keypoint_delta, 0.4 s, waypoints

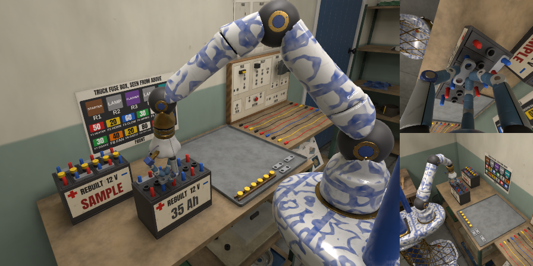R -124 461 643, -7 99 8, -63 -11 77, 15, tips 0 -22 147, 6 11 143, -7 11 143. Base. Camera 666, -2 45 90, 100 4 0

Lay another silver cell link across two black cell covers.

R499511501494498510513502487t500518492i492489493m508489493 B500500500
